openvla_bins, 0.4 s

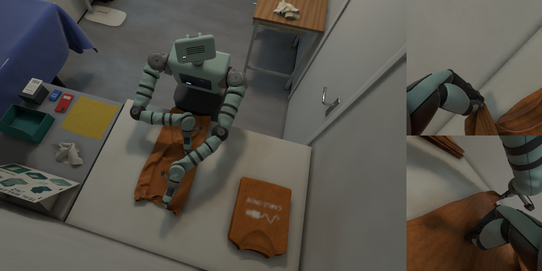R -86 99 1386, -2 58 81, -9 81 -58, 0, tips 10 40 102, 17 35 103, 2 40 105. L -190 363 1208, -15 80 59, 24 -55 80, 0, tips 12 -34 104, 18 -40 105, 5 -36 103. Base. Camera 1315, 1 -42 -91

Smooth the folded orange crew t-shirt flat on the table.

128 128 128 128 128 128 0 128 128 128 128 128 128 128 128 128 129 127 129 128 128 128 2 128 128 128 128 128 128 128 128 128 128 128 128
